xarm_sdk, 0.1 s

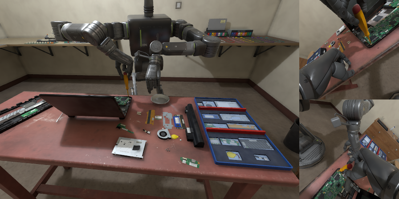R 459 -187 142, -8 -5 -100, -3 100 -5, 8, tips 15 30 124, 15 61 126, 7 45 63, -10 43 56, -22 41 51. L 450 -63 43, 0 0 -100, -94 33 0, 9, tips 15 -30 125, 15 -64 126, 6 -43 75, -10 -40 66, -21 -39 60. Base. Camera 1098 -164 399, -83 12 -54, 16 99 -2
right.set_servo_cartesian([459.0, -187.3, 142.1, -177.4, -4.8, -178.7])
right.set_gripper_position(69)
right.move_thumb(14.9, 30.1, 124.4)
right.move_index(15.4, 60.5, 125.7)
right.move_middle(6.7, 45.1, 62.9)
right.move_ring(-10.0, 43.1, 55.9)
right.move_little(-22.0, 41.5, 51.3)
left.set_servo_cartesian([449.6, -62.9, 42.6, 179.9, -0.1, -109.5])
left.set_gripper_position(82)
left.move_thumb(15.3, -29.6, 124.7)
left.move_index(15.0, -64.3, 125.8)
left.move_middle(6.3, -43.4, 74.7)
left.move_ring(-9.7, -40.1, 66.4)
left.move_little(-20.8, -39.2, 59.7)
base.move(0.0, 0.0, 0.0)

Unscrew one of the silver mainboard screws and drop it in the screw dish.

right.set_servo_cartesian([457.8, -186.9, 139.8, -177.4, -4.8, -149.9])
right.set_gripper_position(0)
right.move_thumb(16.2, 39.3, 121.5)
right.move_index(16.8, 50.7, 122.9)
right.move_middle(6.6, 45.1, 63.2)
right.move_ring(-10.2, 42.5, 56.5)
right.move_little(-21.6, 41.5, 51.3)
left.set_servo_cartesian([449.7, -63.1, 42.9, 180.0, -0.1, -109.5])
left.move_thumb(15.4, -29.2, 124.3)
left.move_index(14.7, -64.2, 125.8)
left.move_middle(6.1, -43.5, 74.2)
left.move_ring(-9.8, -39.5, 65.8)
left.move_little(-21.1, -39.2, 59.0)
base.move(0.0, -0.1, 0.0)
